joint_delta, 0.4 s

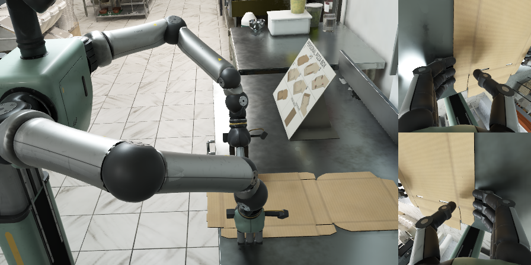R joints 98 37 -125 91 -37 21 -121, 574 -131 26, 1 45 -89, 0 -89 -45, 32, tips 0 -26 145, 23 24 147, 0 24 147, -23 23 147. L joints 95 39 -120 91 -41 18 -123, 572 136 27, 2 -44 -90, 2 -90 44, 34, tips 0 26 145, 23 -25 147, 0 -26 147, -23 -25 147. Torso joints 764. Base. Camera 508 -946 812, -5 86 -50, 100 2 -6

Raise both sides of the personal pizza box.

R497501502503503500501502t500500500i500502501m500502501r500503501 L500500501502501501501496t500500500i500502499m500504499r500502500 B500500500
